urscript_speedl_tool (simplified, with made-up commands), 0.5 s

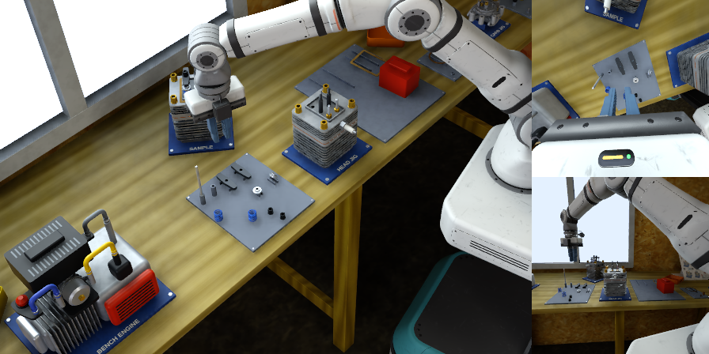R -158 1071 1097, 0 100 0, 90 0 43, 15. Base. Camera 1247, -4 74 67, 100 6 0

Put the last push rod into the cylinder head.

speedl(in_tool([-0.015, -0.117, 0.062, 0.00, 0.00, 0.00]), a=5)
rq_move(221)
set_base([0.000, 0.000, 0.000])
